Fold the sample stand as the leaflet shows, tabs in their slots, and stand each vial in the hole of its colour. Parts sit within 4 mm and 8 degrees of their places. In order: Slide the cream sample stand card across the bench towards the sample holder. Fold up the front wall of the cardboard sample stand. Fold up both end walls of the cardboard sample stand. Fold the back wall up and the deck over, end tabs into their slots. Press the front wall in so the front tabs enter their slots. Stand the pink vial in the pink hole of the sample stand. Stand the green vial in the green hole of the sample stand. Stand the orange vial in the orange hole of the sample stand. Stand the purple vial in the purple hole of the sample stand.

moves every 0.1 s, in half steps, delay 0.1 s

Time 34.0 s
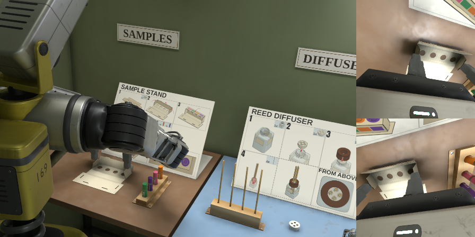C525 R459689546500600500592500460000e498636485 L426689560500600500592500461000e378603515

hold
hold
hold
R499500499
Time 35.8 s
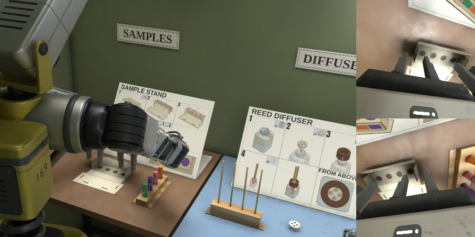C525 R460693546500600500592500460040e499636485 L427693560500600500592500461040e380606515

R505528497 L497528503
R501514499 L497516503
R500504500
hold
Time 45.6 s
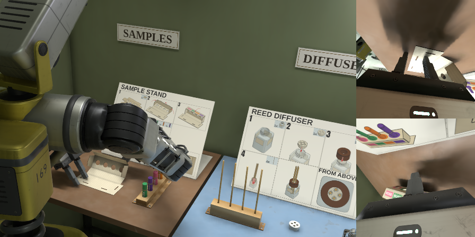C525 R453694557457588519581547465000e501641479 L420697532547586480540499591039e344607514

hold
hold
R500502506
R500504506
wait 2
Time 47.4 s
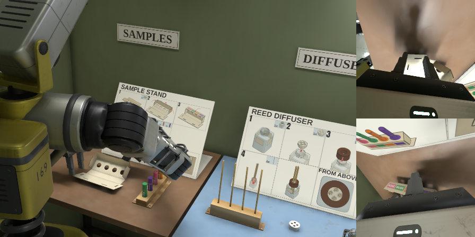C525 R453694557457588519581547464000e501641479 L414693541505600497543501591040e358593518

L497532500e504538498
L500530500e496538496
L500528500e500534497
L500522500e504518498
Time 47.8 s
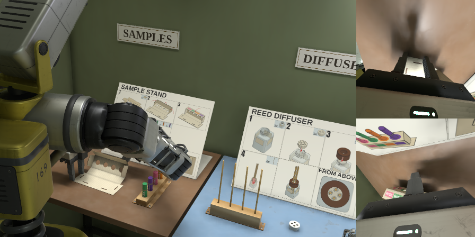C525 R453694557457588519581547465000e501641479 L413698541500600500542500591040e360601517

Le506514500
hold
hold
hold
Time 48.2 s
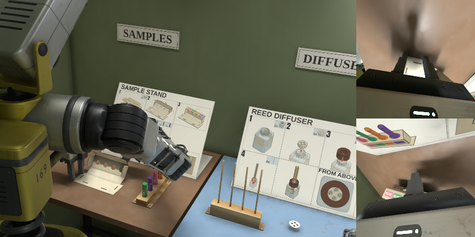C525 R453694557457588519581547465000e501641479 L413698541500600500542500591040e360601517

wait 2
R489502474500504500500
R479504446500506500500
R477506445
R479504457497502500500
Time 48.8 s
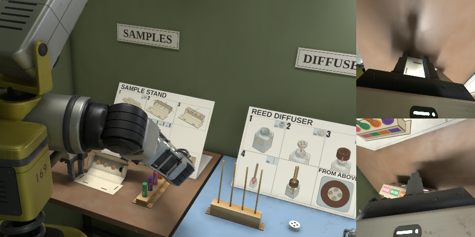C525 R450694549458588521580547462000e505645472 L413698541500600500542500591040e360601518

R484498470
R490488481
R491486484
R487486478
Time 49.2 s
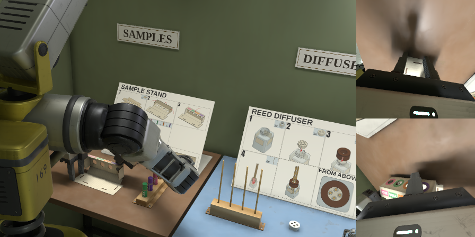C525 R447692543458588521580547461000e506646470 L413698541500600500543500590040e360601518

R486490474
R486496474
R489496479
R491492486
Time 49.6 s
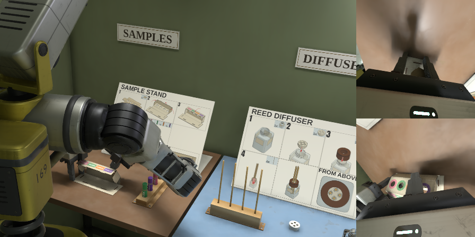C525 R445690538458588521580547461000e508647467 L413698541500600500543500590040e360601518

R491488489
R492486488
R492492485
R492500485
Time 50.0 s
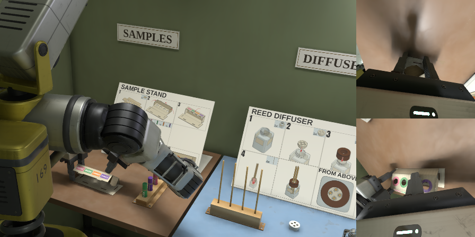C525 R443687535458588520580547462000e509647466 L413698541500600500543500590040e360601517

R494508489
R497510497
R500512503500500500500
R502512507
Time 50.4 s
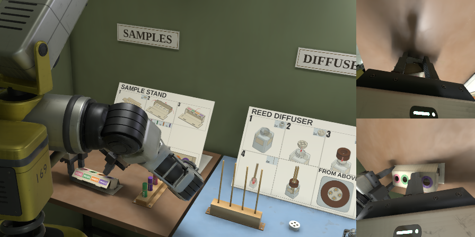C525 R442688533458588520580547461000e509648465 L413698541500600500543500590040e360601518

R505510510
R505508512
R505508512
R503508511
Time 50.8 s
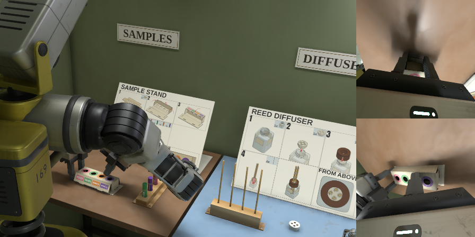C525 R442689534458588520580547462000e508648465 L413698541500600500543500590040e360601517

R503510508
R503512505
hold
R502514504
hold
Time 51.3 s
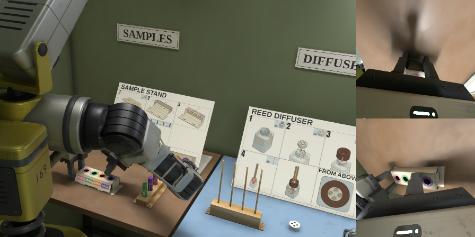C525 R443689534457588520579547462000e508648465 L413698541500600500543500590040e360601518

hold
L500502500
L500486500
R502512504 L500482500
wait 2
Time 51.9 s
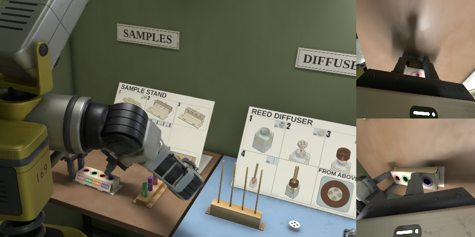C525 R443689534457588520579547462000e508648465 L413696541500600500543500590040e359599518

hold
hold
R501502501e504494504 L503498505492502488540
R499492501 L505494510487502475540
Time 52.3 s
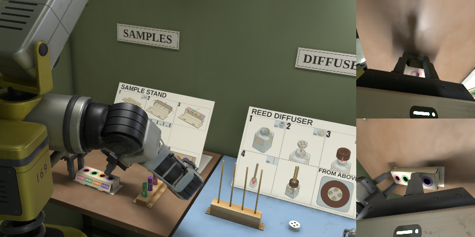C525 R443689534457588520579547462000e509647466 L414695541504600498543500590045e358600518

R482488502 L498494511486500471540
R463488502 L496494504486500471512
R456496504 L505498497486500471500
R458506505 L518502492486500471500
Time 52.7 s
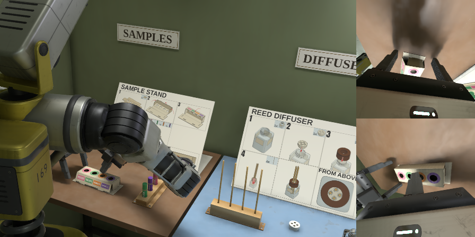C525 R436687535458588520580547462000e505648469 L414694542525596487543500590088e348605515

R476512503 L529506486486500471500
R492512500 L537506482487500472500
R500512500 L537506482489500477500
R500510500 L532506485492500482500
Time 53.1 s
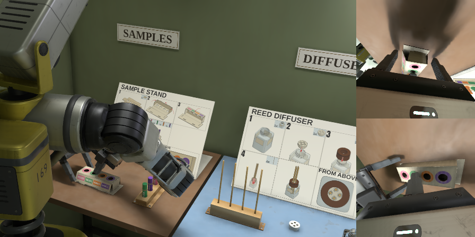C525 R433689535458588520580547462000e502648469 L421695539544587478544500590088e346613513

L523506499495500490500
L515502516
L510500519
L508500515
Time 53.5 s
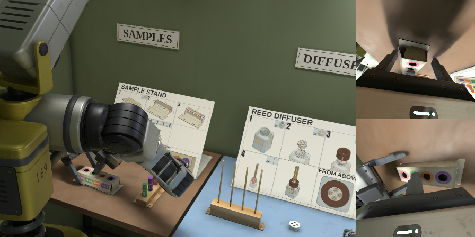C525 R433689535457588521579547462000e502648469 L425696540548585476544501590088e349616513

R501510499 L505500512
L503500508
L502502507
L503502505
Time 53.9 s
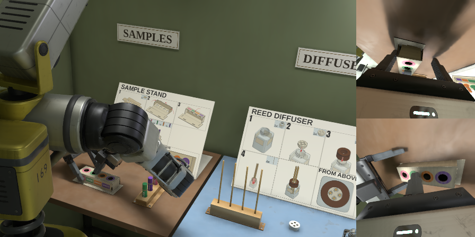C525 R433689535457588521579547462000e502648469 L426695542548585477544500590088e351617513

hold
hold
hold
hold
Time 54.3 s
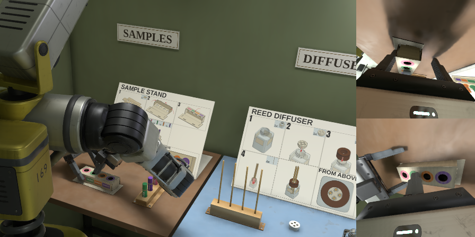C525 R433689535457588521579547462000e502648469 L426696543548585476544501590088e352617513

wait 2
L500500503
L502500504
hold
L502500504
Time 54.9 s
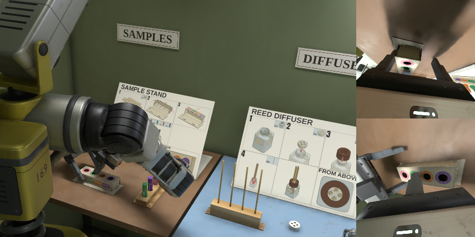C525 R433689535457588521579547462000e502648469 L426696543548585476544501590088e352617513

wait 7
L502500504
hold
hold
hold
hold
hold
hold
L495500490
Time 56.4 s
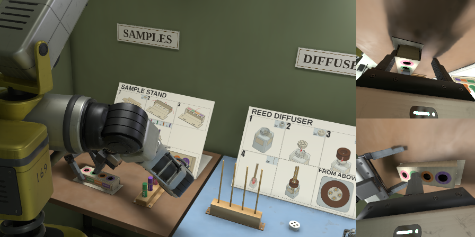C525 R433689536457588521579547462000e502648469 L426696543547585476544501590088e352617513

L490500481500502500500
L489502477
L491500484
hold
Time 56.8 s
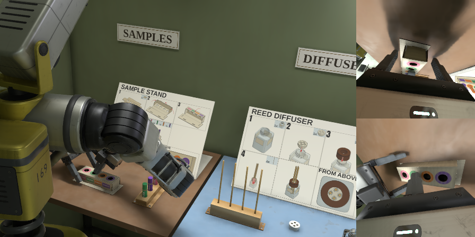C525 R433689536457588521579547462000e502648469 L424696539547585476545500589088e348616513

L499500499
hold
hold
L500502500500500500466
hold
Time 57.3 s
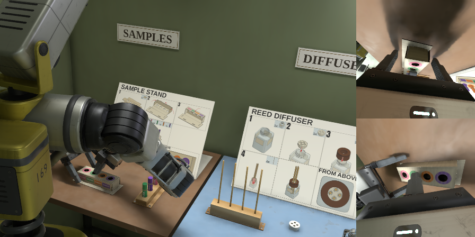C525 R433689536457588521579547462000e502648469 L424696539547585476545500589080e348616513

hold
L500500500
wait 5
L500500500500500500497
hold
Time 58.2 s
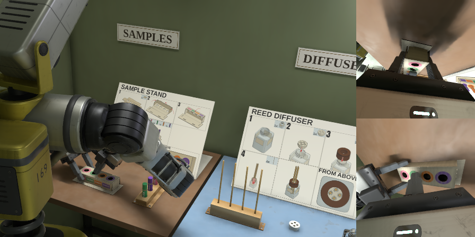C525 R433689535457588521579547462000e502649469 L424696539547585476545500590053e348616513

hold
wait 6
R501516499
R501520499
R501524499
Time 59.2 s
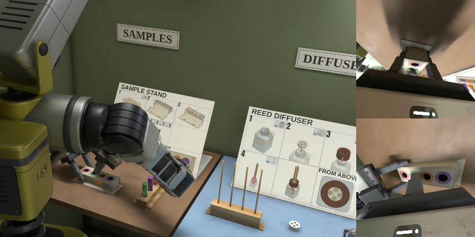C525 R433689535457588521579548462000e502649469 L424696539547585477544500590052e348616513

R501528499
hold
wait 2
R503516500 L500500500499502499523
R501504499
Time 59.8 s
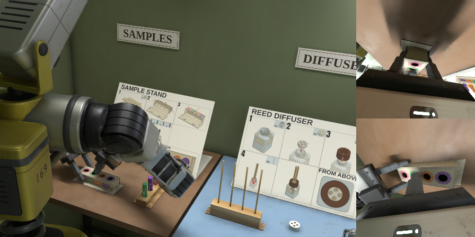C525 R433689535457588521579548462000e502649469 L424696539548585476545500589052e347616512

R501494499 L500500500
R501484499
hold
R501494501
